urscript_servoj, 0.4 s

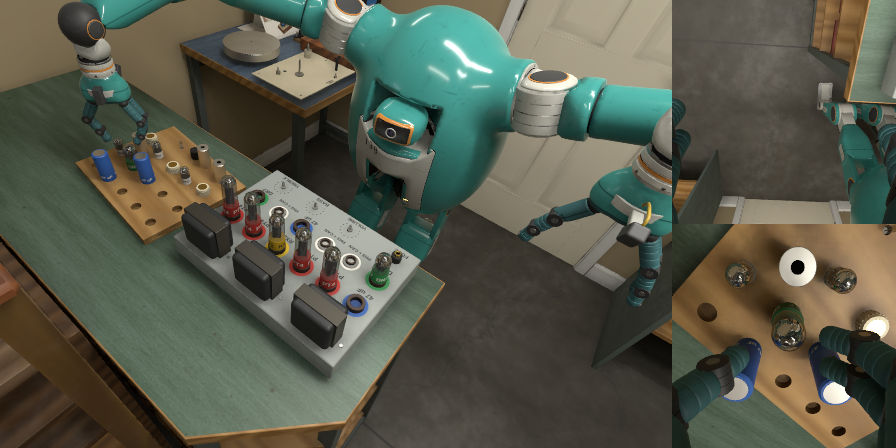R joints 93 85 -85 77 104 -82 -124, 505 -481 108, 0 0 -100, -70 71 1, 48, tips 0 -33 145, 12 32 146, -12 32 146. L joints 101 107 -64 114 -64 104 -56, 343 401 273, 0 0 -100, 0 -100 0, 126, tips 0 75 145, 12 -74 147, -12 -74 147. Torso joints 466. Base. Camera 824 298 650, -59 -35 -73, -61 79 11
servoj([1.6200, 1.4850, -1.4916, 1.3379, 1.8225, -1.4322, -2.1691]) # right
rq_move(158) # right
set_thumb([0.000, -0.033, 0.145]) # right
set_index([0.012, 0.032, 0.146]) # right
set_middle([-0.012, 0.032, 0.146]) # right
servoj([1.7559, 1.8756, -1.1149, 1.9852, -1.1230, 1.8103, -0.9762]) # left
rq_move(0) # left
set_thumb([0.000, 0.075, 0.145]) # left
set_index([0.012, -0.074, 0.147]) # left
set_middle([-0.012, -0.074, 0.147]) # left
set_torso([0.466])
set_base([0.000, 0.000, 0.0000])

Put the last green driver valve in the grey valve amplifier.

servoj([1.6382, 1.4813, -1.5353, 1.3396, 1.8343, -1.4062, -2.1685]) # right
rq_move(159) # right
set_thumb([0.000, -0.032, 0.145]) # right
servoj([1.7547, 1.8740, -1.1161, 1.9848, -1.1238, 1.8097, -0.9760]) # left
set_base([0.000, 0.000, 0.0001])
